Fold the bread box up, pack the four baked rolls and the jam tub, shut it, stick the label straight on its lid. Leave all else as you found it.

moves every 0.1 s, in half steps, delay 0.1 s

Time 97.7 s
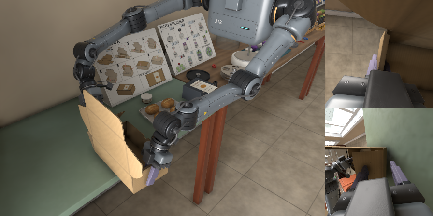C533 R440656453532568435441569542066e467584552 L489675400472593476435500576014e576618468

R539508455501500501500
R534512461509502508500
R527514471519506518495
R519518482532510527500
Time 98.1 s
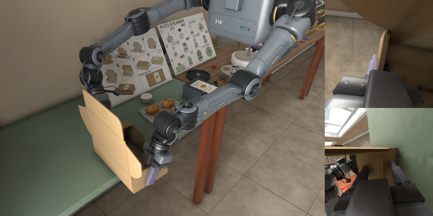C533 R448657444529573438439564546066e471585546 L489675400472593476435500576014e576618468

R514524491539514534500
R508528500544516538495
R507532504544514538500
R505538507538514535495
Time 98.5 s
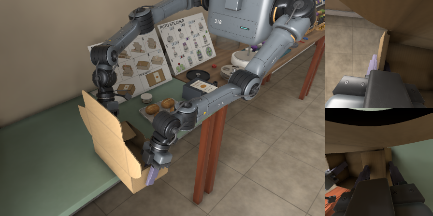C533 R450662442502592461432530567056e477581537 L489675400472593476435500576014e576618468

R500544511528514534500
R498550514514508532495 L500502503
R494546516502506527500
R496530513496504516495
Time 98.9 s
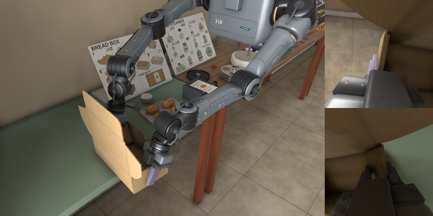C533 R450671444476594477434502575047e489582526 L489675400472593476435500576014e576618468

hold
hold
R500502500500500500497
R499502501500500500490
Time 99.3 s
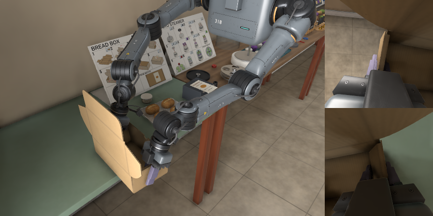C533 R449673445471593476435500576040e485584530 L489675400472593476435499576014e576618468

R499502504500500500490
R497502506500498500490
R493504510501500499490
R491506513503500500490
